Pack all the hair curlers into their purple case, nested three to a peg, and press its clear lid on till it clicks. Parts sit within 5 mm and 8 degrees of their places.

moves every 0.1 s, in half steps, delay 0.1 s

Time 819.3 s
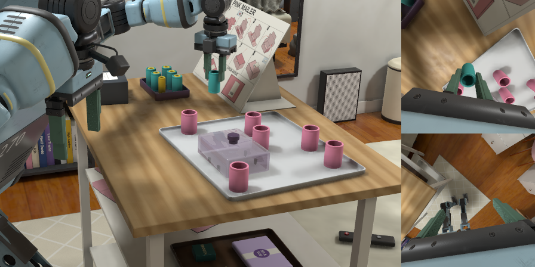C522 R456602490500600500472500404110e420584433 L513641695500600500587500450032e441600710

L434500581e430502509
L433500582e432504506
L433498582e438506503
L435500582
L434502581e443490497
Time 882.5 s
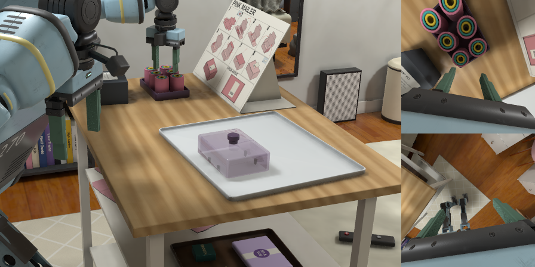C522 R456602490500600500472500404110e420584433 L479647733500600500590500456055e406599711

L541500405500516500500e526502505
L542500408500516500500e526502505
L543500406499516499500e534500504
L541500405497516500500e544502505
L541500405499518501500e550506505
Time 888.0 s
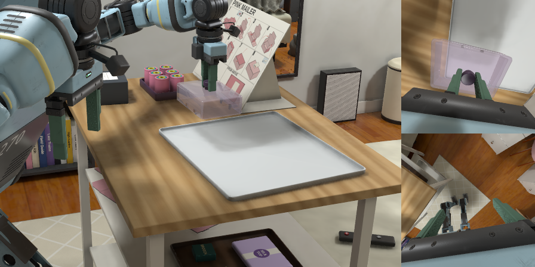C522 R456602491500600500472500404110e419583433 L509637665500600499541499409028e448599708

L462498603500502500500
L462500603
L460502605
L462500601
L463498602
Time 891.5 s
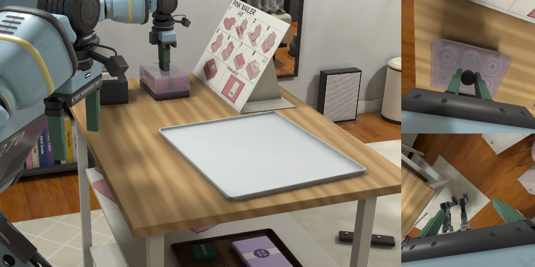C522 R455602490500600500472500404110e420584433 L476653758501600500537500407028e414598712

L501512501
L500504500499500501526
L501502499
L501500501
hold
hold
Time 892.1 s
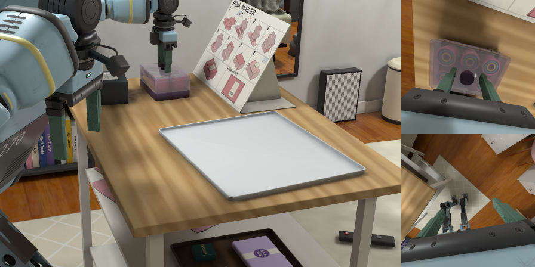C522 R456602490500600500472500404110e420584433 L476653758500600500537500407054e414598712

L500500500
L500496500
L500482500
L500462500
L499436499
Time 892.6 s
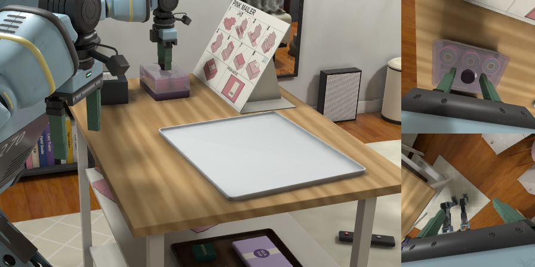C522 R456602491500600500472500404110e420584433 L476652758500600500537500407054e414598712

L497418494e501488499
L491416478e487486496
L483428460e469466493
L474448440e447452487
L469470428e437460483
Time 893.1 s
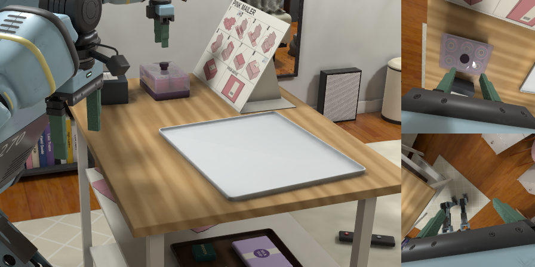C522 R456602491500600500472500404110e420584433 L473630752500600500537500407054e411592711

L475486439e450484486
L483494457
L492500479
hold
L500502500500500500500
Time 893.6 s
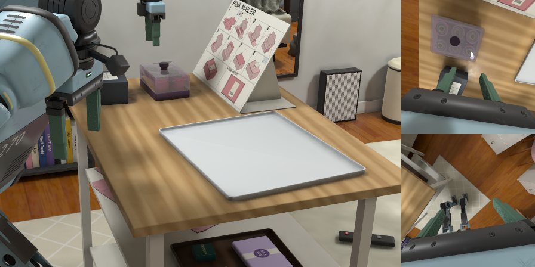C522 R456602491500600500472500404110e420584433 L468627740500600500537500407054e399587708

hold
L500500500
hold
hold
hold
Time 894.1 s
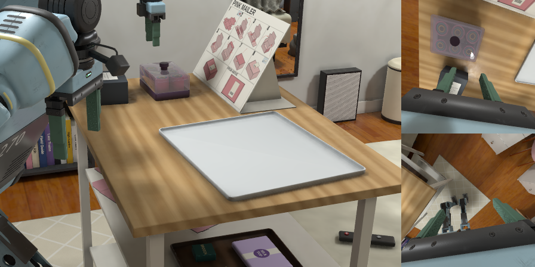C522 R456602491500600500472500404110e420584433 L468627740500600500537500407054e399587708

hold
hold
hold
hold
hold
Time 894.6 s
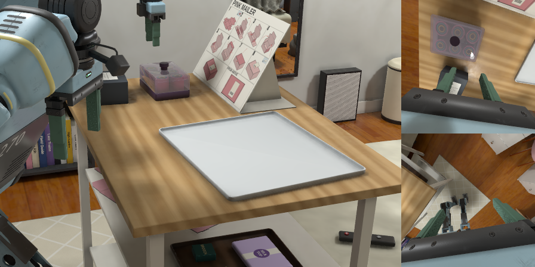C522 R456602491500600500472500404110e420584433 L468627740500600500537500407054e399587708

done
